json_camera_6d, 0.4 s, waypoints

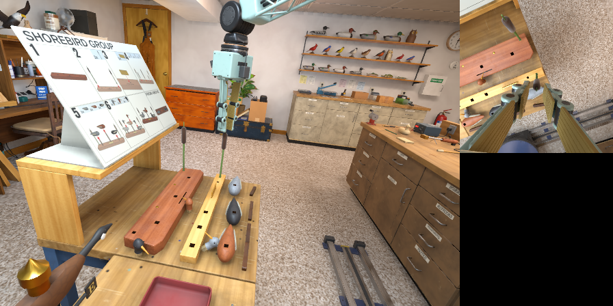R -14 -106 829, -12 92 36, 62 -22 75, 31. Camera 1254, 9 -92 -37
{"arm": {"position": [-0.014, -0.106, 0.829], "rotation": [-0.777, -0.313, 0.547, 0.619, -0.220, 0.754], "gripper": 0.031}}

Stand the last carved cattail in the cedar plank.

{"arm": {"position": [-0.018, -0.070, 0.843], "rotation": [-0.778, -0.322, 0.539, 0.616, -0.224, 0.755], "gripper": 0.031}}
